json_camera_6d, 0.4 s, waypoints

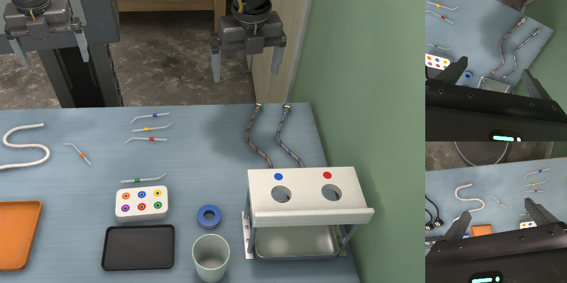R -330 -176 803, 0 63 78, 98 -14 11, 110. L 68 -143 777, 0 63 78, 98 -14 11, 110. Camera 741, 0 -63 -77
{"right": {"position": [-0.330, -0.176, 0.803], "rotation": [-0.178, -0.763, 0.621, 0.984, -0.137, 0.114], "gripper": 0.110}, "left": {"position": [0.068, -0.143, 0.777], "rotation": [-0.180, -0.764, 0.620, 0.984, -0.138, 0.115], "gripper": 0.110}}

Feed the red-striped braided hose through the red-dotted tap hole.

{"right": {"position": [-0.328, -0.177, 0.804], "rotation": [-0.180, -0.763, 0.621, 0.984, -0.137, 0.117], "gripper": 0.110}, "left": {"position": [0.070, -0.145, 0.780], "rotation": [-0.182, -0.762, 0.621, 0.983, -0.139, 0.118], "gripper": 0.110}}
